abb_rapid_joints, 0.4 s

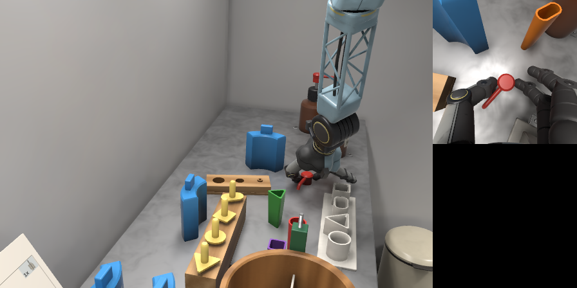R joints -11 62 -25 124 52 -16 113, 557 -261 26, 10 -57 -81, -97 -24 5, 33, tips 0 -27 176, 30 54 178, 0 29 179, -30 125 156. Torso joints 641. Base. Camera 707 830 623, 10 -90 -42, -99 -11 1
MoveAbsJ [-11.2,62.1,-25.2,123.5,52.4,-16.1,113.2], vmax, fine, tool0;
g_MoveTo 33.1;
Set_thumb [0.0,-27.2,176.0];
Set_index [30.3,54.5,178.0];
Set_middle [0.0,29.2,178.5];
Set_ring [-30.3,125.2,156.4];
Set_torso [641.2];
Set_base [0.0,0.0,0.0];

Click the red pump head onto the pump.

g_MoveTo 13.5;
Set_thumb [0.0,-16.5,173.8];
Set_index [30.3,54.4,178.0];
Set_middle [0.0,10.3,175.3];
Set_ring [-30.3,125.3,155.9];
